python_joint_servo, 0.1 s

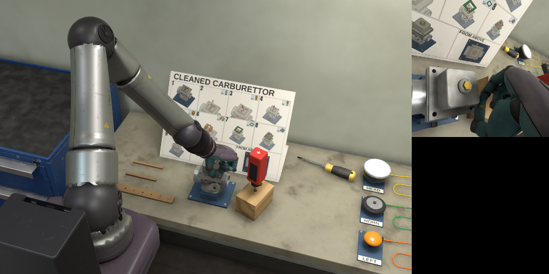R joints -21 53 -39 117 -24 -9 60, 487 -150 116, -12 -10 -99, 81 -59 -4, 0, tips 17 35 107, 19 53 108, 7 44 68, -10 42 61, -21 40 54. Torso joints 808. Base. Camera -445 -399 1097, 72 23 -65, 30 -95 0
arm.servo_j([-0.373, 0.918, -0.685, 2.043, -0.424, -0.150, 1.047])
arm.gripper.move(0.000)
arm.move_thumb(0.017, 0.035, 0.107)
arm.move_index(0.019, 0.053, 0.108)
arm.move_middle(0.007, 0.044, 0.068)
arm.move_ring(-0.010, 0.042, 0.061)
arm.move_little(-0.021, 0.040, 0.054)
torso.move(0.808)
base.move(0.000, 0.000, 0.000)

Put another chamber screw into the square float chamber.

arm.servo_j([-0.372, 0.927, -0.683, 2.039, -0.422, -0.154, 1.047])
arm.move_thumb(0.018, 0.038, 0.105)
arm.move_index(0.020, 0.050, 0.106)
arm.move_middle(0.007, 0.044, 0.067)
arm.move_ring(-0.010, 0.042, 0.060)
base.move(0.000, 0.000, -0.001)
